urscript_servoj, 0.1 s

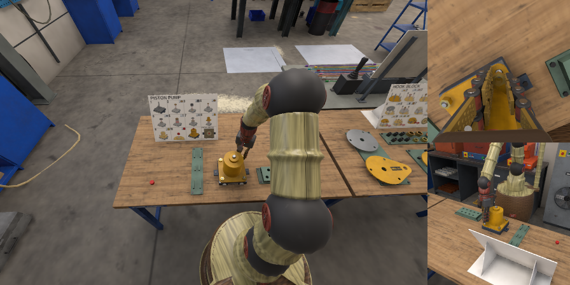R joints 25 6 40 100 0 33 23, 464 -202 925, 0 0 -100, -75 -66 0, 18. Torso joints 252. Base. Camera 45 159 1737, 56 -25 -79, -40 -92 0
servoj([0.4380, 0.1112, 0.7034, 1.7514, 0.0041, 0.5757, 0.4089])
rq_move(219)
set_torso([0.252])
set_base([0.000, 0.000, 0.0000])

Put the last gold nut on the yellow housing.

servoj([0.4383, 0.1145, 0.7085, 1.7524, 0.0041, 0.5661, 0.4087])
rq_move(238)
set_base([0.000, 0.000, 0.0003])
